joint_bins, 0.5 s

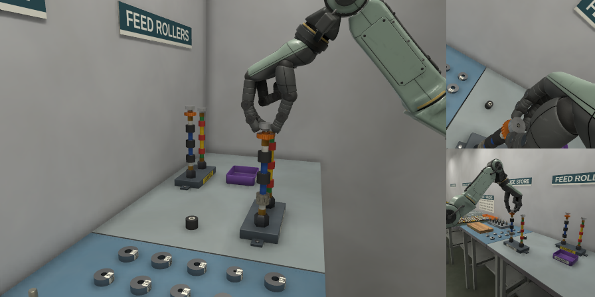R joints 16 15 123 -10 -102 11, 577 -161 241, 0 0 -100, 84 -54 0, 17, tips 23 36 148, 31 76 150, 7 69 148, -13 50 69. Torso joints 710. Base. Camera 724 454 338, -9 -97 -23, -100 9 2

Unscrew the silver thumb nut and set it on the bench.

160 135 117 213 125 33 5 127 128 128 128 127 128 128 128 128 127 129 127 128 128 128 128
